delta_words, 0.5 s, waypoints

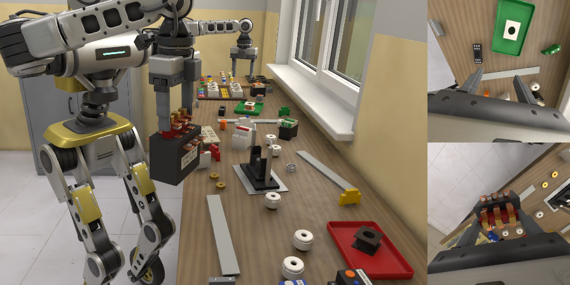R -66 214 626, 0 100 0, 38 0 92, 80. L 137 312 1516, 0 100 0, 95 0 -31, 67. Base. Camera 502, 1 39 92, 100 -3 0

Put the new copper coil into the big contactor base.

R left 2 up 2 near 1 tipaway 0 close 10 L right 1 near 2 B500500524
